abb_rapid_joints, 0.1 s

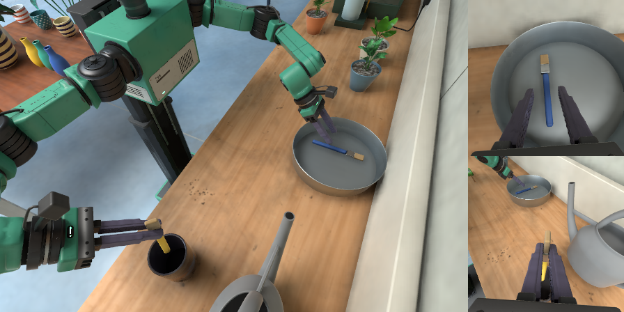R joints 81 103 -75 74 -40 84 -77, 412 -436 1170, 50 60 -62, 76 -65 -1, 9. L joints 71 33 -73 79 -137 64 50, 628 91 969, 66 -1 -75, -1 -100 1, 40. Torso joints 806. Camera 629 -470 1584, -33 47 -82, 88 48 -8
T_ROB_R: MoveAbsJ [81.3,102.6,-75.3,74.5,-39.8,84.4,-76.9], vmax, fine, tool0;
T_ROB_R: g_MoveTo 9.0;
T_ROB_L: MoveAbsJ [71.2,32.6,-73.0,79.4,-136.7,64.1,49.9], vmax, fine, tool0;
T_ROB_L: g_MoveTo 40.0;
Set_torso [805.6];

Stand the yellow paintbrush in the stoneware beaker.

T_ROB_R: MoveAbsJ [80.6,103.1,-77.3,75.0,-38.6,82.8,-78.8], vmax, fine, tool0;
T_ROB_R: g_MoveTo 0.0;
T_ROB_L: MoveAbsJ [70.7,31.6,-73.1,77.4,-137.0,62.9,49.4], vmax, fine, tool0;
